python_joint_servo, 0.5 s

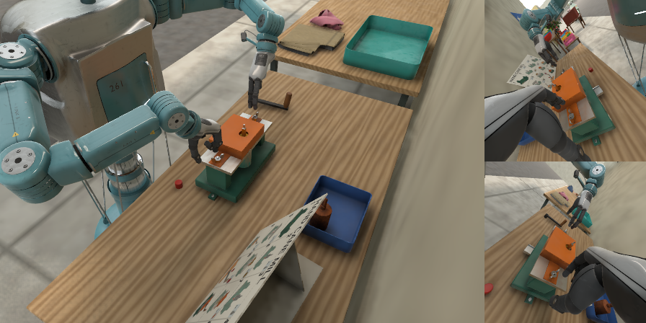R joints 80 40 -73 108 86 -63 -11, 458 -69 188, 0 0 -100, 26 97 0, 27, tips 15 18 124, 15 76 126, 6 43 76. L joints 91 69 -87 110 110 -58 -41, 440 248 187, 0 0 -100, -26 96 0, 96, tips 15 12 123, 21 -105 124, 4 -106 125. Torso joints 308. Base. Camera 861 -609 797, -35 63 -69, 87 49 1
right.servo_j([1.394, 0.693, -1.266, 1.886, 1.495, -1.105, -0.189])
right.gripper.move(0.027)
right.move_thumb(0.015, 0.018, 0.124)
right.move_index(0.015, 0.076, 0.126)
right.move_middle(0.006, 0.043, 0.076)
left.servo_j([1.588, 1.210, -1.521, 1.921, 1.923, -1.016, -0.717])
left.gripper.move(0.096)
left.move_thumb(0.015, 0.012, 0.123)
left.move_index(0.021, -0.105, 0.124)
left.move_middle(0.004, -0.106, 0.125)
torso.move(0.308)
base.move(0.000, 0.000, 0.000)

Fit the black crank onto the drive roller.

right.gripper.move(0.096)
right.move_thumb(0.015, -0.012, 0.123)
right.move_index(0.024, 0.106, 0.124)
right.move_middle(0.006, 0.105, 0.125)
left.move_thumb(0.015, 0.013, 0.123)
left.move_index(0.021, -0.106, 0.124)
